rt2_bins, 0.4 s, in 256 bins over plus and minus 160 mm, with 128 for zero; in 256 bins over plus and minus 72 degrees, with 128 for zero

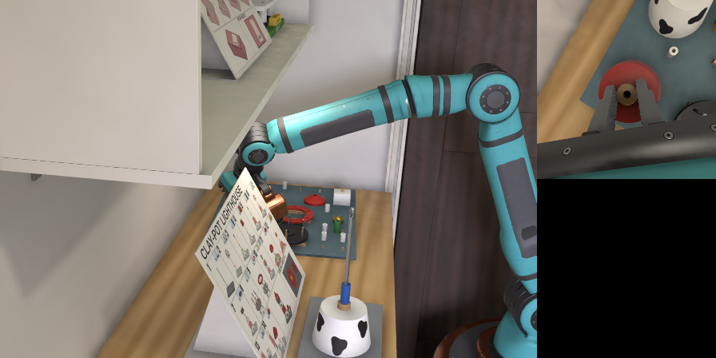R 781 365 850, 41 -15 -90, -34 -94 0, 25. Camera -151 1630 1557, 51 -78 -37, -83 -56 3

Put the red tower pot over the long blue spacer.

0 119 127 163 128 128 128 255
